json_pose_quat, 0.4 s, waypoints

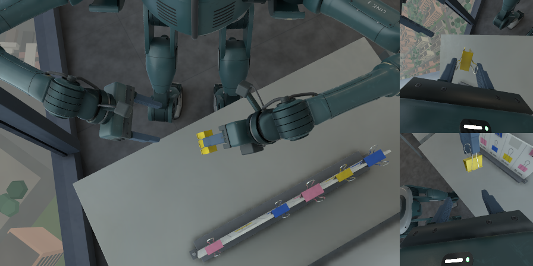R 376 -81 244, -1 71 -71, 100 1 -1, 69. L 409 61 237, 2 -60 -80, -34 75 -57, 44. Base. Camera 587 25 1003, -24 0 -97, -4 100 1
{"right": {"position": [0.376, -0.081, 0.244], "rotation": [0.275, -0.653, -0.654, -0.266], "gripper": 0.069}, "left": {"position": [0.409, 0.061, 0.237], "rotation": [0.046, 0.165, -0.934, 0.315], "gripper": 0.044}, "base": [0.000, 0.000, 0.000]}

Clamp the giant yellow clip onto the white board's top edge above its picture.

{"right": {"position": [0.376, -0.111, 0.258], "rotation": [0.276, -0.653, -0.654, -0.265]}, "left": {"position": [0.485, 0.092, 0.242], "rotation": [0.070, 0.489, -0.852, 0.171], "gripper": 0.033}}
